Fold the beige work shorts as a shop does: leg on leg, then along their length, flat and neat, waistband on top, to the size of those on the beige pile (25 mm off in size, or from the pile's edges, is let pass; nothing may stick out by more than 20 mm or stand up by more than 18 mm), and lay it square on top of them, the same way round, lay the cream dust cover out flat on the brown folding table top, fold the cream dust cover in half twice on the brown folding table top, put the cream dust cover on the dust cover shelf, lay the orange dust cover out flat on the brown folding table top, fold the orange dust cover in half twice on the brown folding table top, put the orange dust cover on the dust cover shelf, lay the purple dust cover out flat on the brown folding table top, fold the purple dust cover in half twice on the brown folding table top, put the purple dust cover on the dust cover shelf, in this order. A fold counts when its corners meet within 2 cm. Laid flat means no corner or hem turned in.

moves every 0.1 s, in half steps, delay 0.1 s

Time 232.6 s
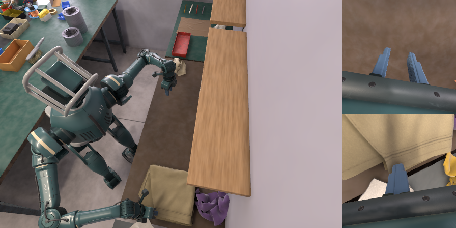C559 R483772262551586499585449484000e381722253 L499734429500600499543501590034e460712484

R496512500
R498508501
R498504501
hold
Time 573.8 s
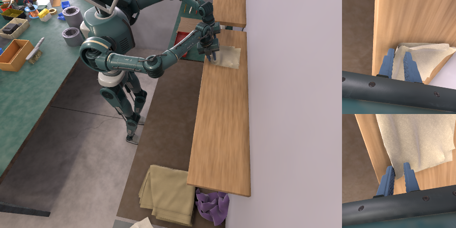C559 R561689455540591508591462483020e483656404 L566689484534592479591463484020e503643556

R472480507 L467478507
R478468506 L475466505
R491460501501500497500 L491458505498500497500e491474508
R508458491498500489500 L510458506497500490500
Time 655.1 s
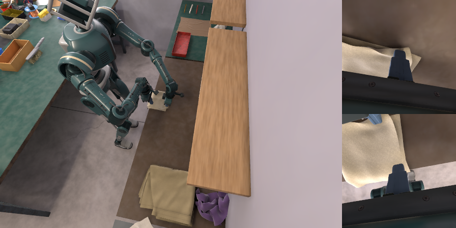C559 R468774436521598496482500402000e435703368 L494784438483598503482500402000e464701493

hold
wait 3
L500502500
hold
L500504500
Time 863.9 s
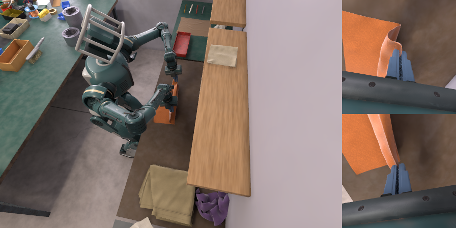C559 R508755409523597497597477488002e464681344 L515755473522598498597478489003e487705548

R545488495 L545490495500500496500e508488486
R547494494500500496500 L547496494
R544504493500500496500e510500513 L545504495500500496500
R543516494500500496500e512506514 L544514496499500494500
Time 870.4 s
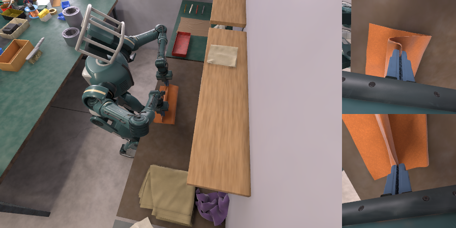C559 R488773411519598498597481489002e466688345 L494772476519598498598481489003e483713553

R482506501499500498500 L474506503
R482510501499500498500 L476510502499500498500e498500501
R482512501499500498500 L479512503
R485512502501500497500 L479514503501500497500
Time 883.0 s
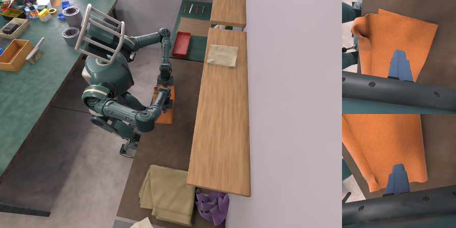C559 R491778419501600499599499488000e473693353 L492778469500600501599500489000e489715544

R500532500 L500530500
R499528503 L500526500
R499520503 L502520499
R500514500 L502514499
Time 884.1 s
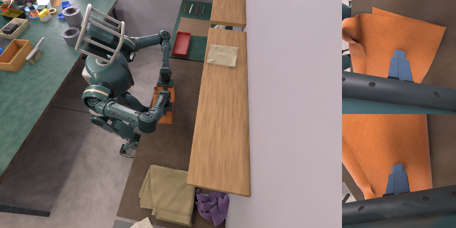C559 R491785419501600499599499488000e474697354 L492784469500600500599500489000e489718543

L500502500498500501500
R500502500 L500502500
hold
hold
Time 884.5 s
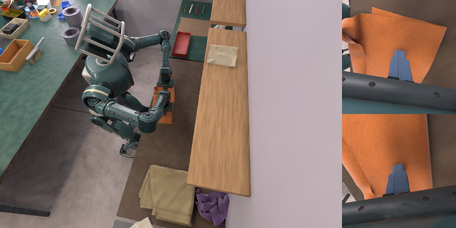C559 R491785419501600499599499488000e474697354 L492785469500600500599500489000e489719544

hold
L502500499
R504502500 L506502499
R509502499 L509502499
R510502501 L509502499
R509502499 L512502500
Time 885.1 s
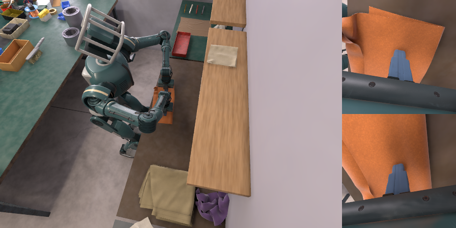C559 R492785419501600499599499488000e474698354 L494785469500600500599500489000e489719543

R509502499 L512502500
R509504499 L511502498
R509502499 L511502498
R509502499 L512502500
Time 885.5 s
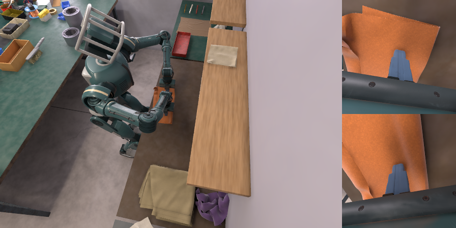C559 R494785419500600499599499488000e474698354 L496785469500600500599500489000e489719543

R509502499 L512502500
R509502499 L512502500
R510502501 L511502498
R510502501 L511502498
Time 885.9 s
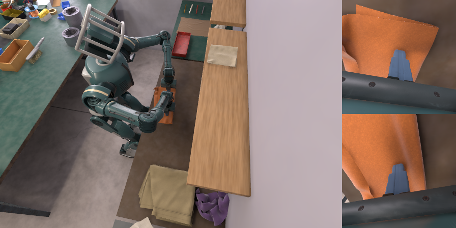C559 R496785419501600499599499488000e475698355 L498786469500600500599500489000e489719543

R509502499 L512502500
R509502499 L512502500
R509502499 L512502500
R509502499 L512502500
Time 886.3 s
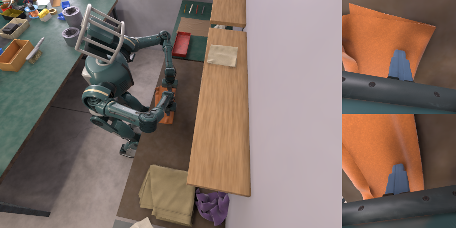C559 R498785419501600499599499488000e475699355 L501786469500600500599500489000e489719542

R509502499 L512502500
R510502501 L512502500
R512502500 L511502498
R512502500 L511502498
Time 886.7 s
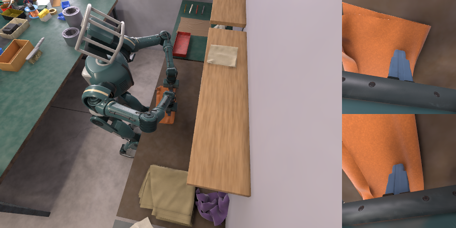C559 R499785419500600499599499488000e475699356 L503786469500600500599500489000e490719542

R509502499 L513502499
R507502500
L504502500
L503502501
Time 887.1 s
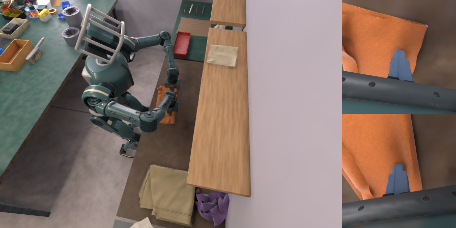C559 R501785419500600499599499488000e475699356 L505786468500600500599500489000e490719541

hold
hold
R504502500 L504502500
R507502500 L507502500
R509502499 L512502500
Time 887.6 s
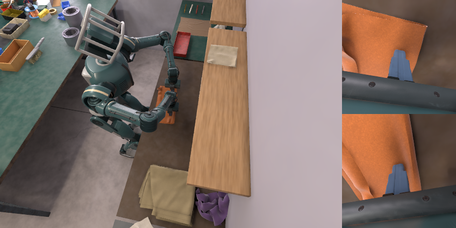C559 R502785419501600499599499488000e475699356 L505786468500600500599500489000e490719541

R511502498 L512502500
R512502500 L512502500
R510500501 L513502499
R510502501 L513502499
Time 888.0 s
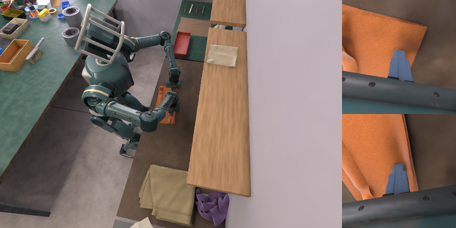C559 R504785419501600499599499488000e476700357 L508786469500600500599500489000e490718541

R509502499 L512502500
R511502498 L512500500
R512502500 L513500499
R510502501 L513502499
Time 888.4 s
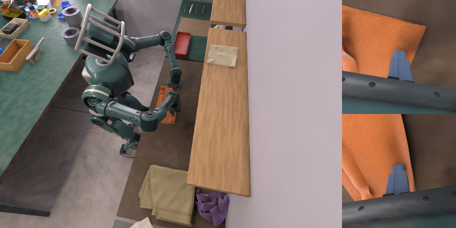C559 R506785419501600499599499488000e476700357 L510786469500600500599500489000e491718541

R509502499 L512502500
R511502498 L512502500
R512502500 L513502499
hold
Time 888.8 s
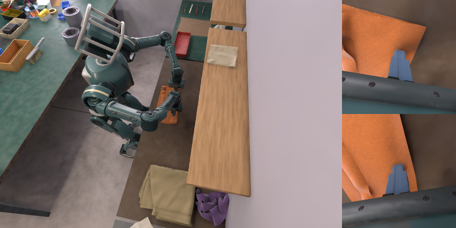C559 R508785419501600499599499488000e476701358 L513786469500600500599500489000e491718540

R503502501 L504502500
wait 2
R502502499
R502496499 L501496502
R502488499 L501488502
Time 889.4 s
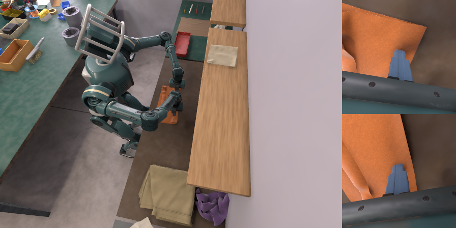C559 R508785419501600499599499488000e476701358 L513785469500600500599500489000e491718540

R500474500501498502500 L500474500
R498462501 L500462500
R490462499501500502500 L489464502501502502500
R473474497500500504500 L474474503501502506500
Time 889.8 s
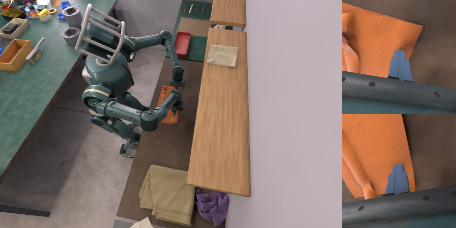C559 R508779419500600500599500489000e475697356 L513779469500600500599500489000e491716541

R461484497501500506500 L461482504502500508500
R458488495501500506500 L457488506501500506500
R459492494501500506500e490486487 L457492506500500504500
R462494494500500504500e491488489 L462494506500500504500
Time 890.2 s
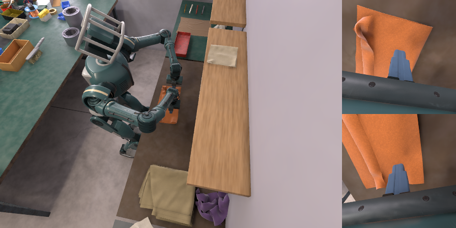C559 R500776418496600501599504489000e473695352 L505776470495600500599505488000e490715543

R470496496499500503500 L470496504
R477498497 L477498504
R487500498501500502500 L486500504501500502500
hold
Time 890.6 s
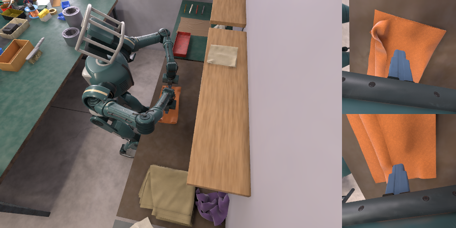C559 R494775417494600501599506488000e472694350 L499775471494600501599506488000e489715544

hold
hold
R499504503499500503500 L498504492499500503500
R499508505500502504500 L494508482500502504500
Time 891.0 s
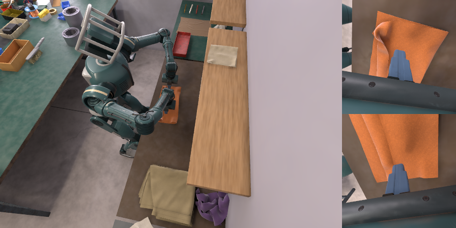C559 R493775417493600501599507488000e472695351 L498775470493600501599508488000e489715544

R500512507500502507500 L492512474502502508500
R499514510502504511500 L491516468502504511500
R500518512501506513500 L491520468501504513500
R500524512502506515500 L491524473502504515500e515510466
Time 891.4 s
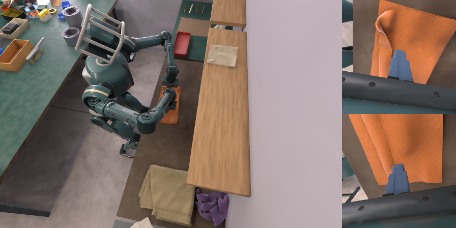C559 R493778419485599501598515485000e474698353 L497778464485599502598515486000e493718537

R500526507502502511500 L493528483503502512500
R499528505502500508500 L495528491500502507500
R498522504500500504500 L496522498500500504500
R498516501499500503500 L498514501
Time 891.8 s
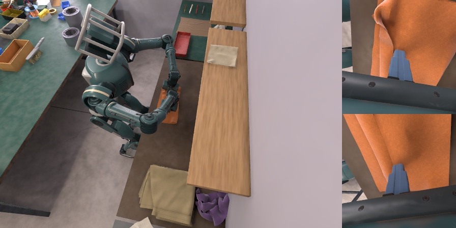C559 R493784421478598502596522485000e475703356 L495784461478597503596522485000e494720533

R500508500 L500508500501500502500
hold
L500500500
hold
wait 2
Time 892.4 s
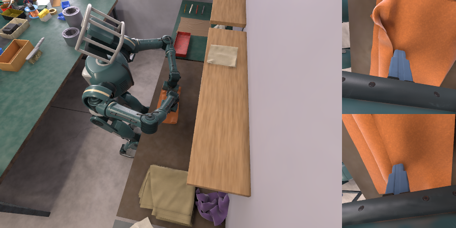C559 R493785421478598502596522485000e476703356 L495785462477597504596523485000e494721533

R500502500 L500502500
R500504500
L498504501
R500504500
L500502500
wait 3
R498504501501500502540 L497502499500500500540
R489502502501500502540 L491500501500500500540
R483500503500500500540 L481498504498500501540
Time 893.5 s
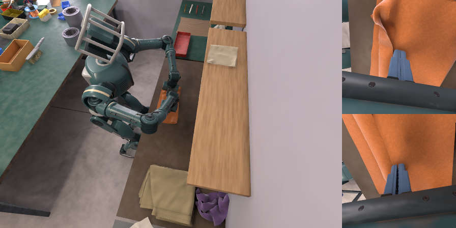C559 R492785421477597503596523485011e475704356 L494785462477597504596523485008e494721533

R482498501499502498540 L481498504500500500540
R485498502500500500540 L483498503500500500540
R483500503500500500540 L483498503500500500540
R481500504500500500537 L483498503500500500540
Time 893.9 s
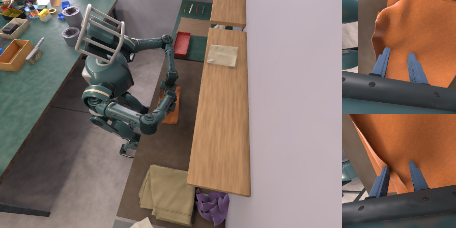C559 R488784422478598503596522484047e475703355 L490784462478597503596523485044e493721535

R483498503 L483500503
R485498502 L486500504
R487500501 L488500503
R491500501 L490500503
